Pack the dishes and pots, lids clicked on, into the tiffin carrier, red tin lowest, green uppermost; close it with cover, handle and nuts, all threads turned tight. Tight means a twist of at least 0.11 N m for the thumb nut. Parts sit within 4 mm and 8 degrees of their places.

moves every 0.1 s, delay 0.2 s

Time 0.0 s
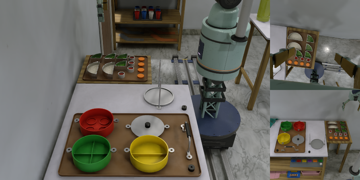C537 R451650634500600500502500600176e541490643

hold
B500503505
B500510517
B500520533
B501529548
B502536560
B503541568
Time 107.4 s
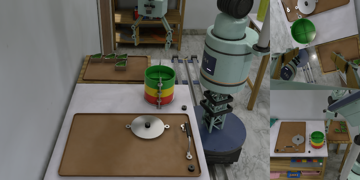C537 R516660564501600497411502545134e572475589

R469530536503510501460
R468530535503510501460
R465530533503509501460
R464530531502509502460
R462530529502510502460
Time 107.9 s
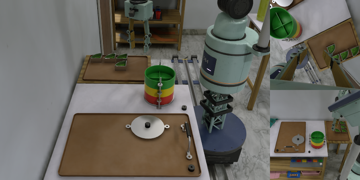C537 R501673581502600498419503559069e555482595

R462530527502510502460
R465531522502508502500
R471531517502506502500
R480526511502505502500
R488520507
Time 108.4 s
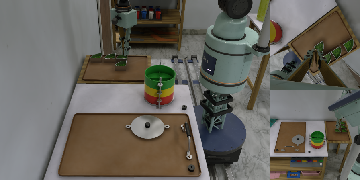C537 R482688595502600499430502571004e533496602

R495512503501501502500
R498507500
hold
hold
hold
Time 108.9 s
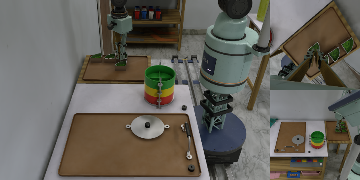C537 R478696597501600500432501574004e524503603

hold
hold
R500512501
R500523501
R499526500
R500519500
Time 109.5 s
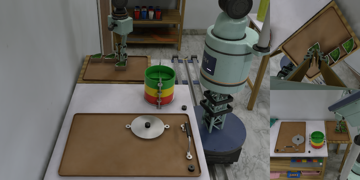C537 R478699598500600500432500574004e523504602

R501510500
R500504500500500501519
hold
hold
hold
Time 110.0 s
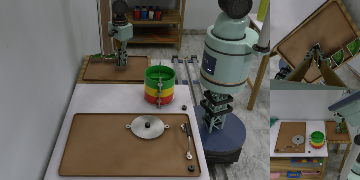C537 R478706597500600500432500574006e517510602

hold
hold
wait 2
R501487499
R503473495
R511462485
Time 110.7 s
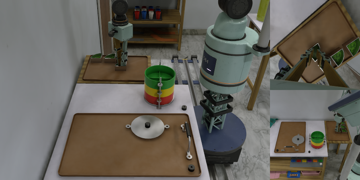C537 R478706597500600500432500574022e518509602

R518462474
R524464466500501499500
R527467462
R528470461
R529470460
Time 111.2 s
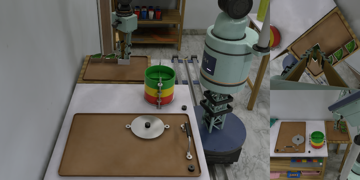C537 R486687586499600501433499574022e537493593

R528470461
R527470461499501499500
R528469461
R528471460
R529479458
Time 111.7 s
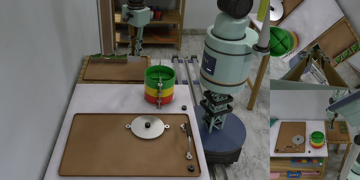C537 R501670565498600501434498575022e559482584

R531489456
R530497457498501498500
R527503462
R519509472
R511512483
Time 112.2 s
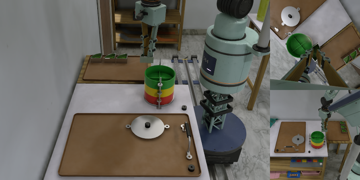C537 R517662543498600502434497575022e572478574

R505510493
R501506498
hold
hold
hold
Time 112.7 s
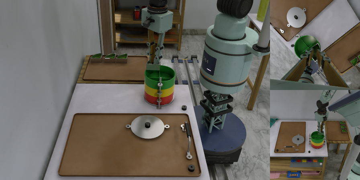C537 R521667536499600501434499575022e570480570

hold
hold
R501504500
R501508500500499500500
R500511500
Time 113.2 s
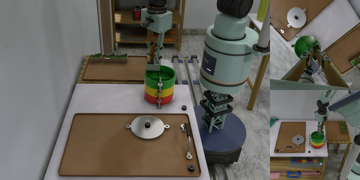C537 R521667536500600500434500575022e569480570

R500513500
R499515501
R497515502
R498515502
R499515501
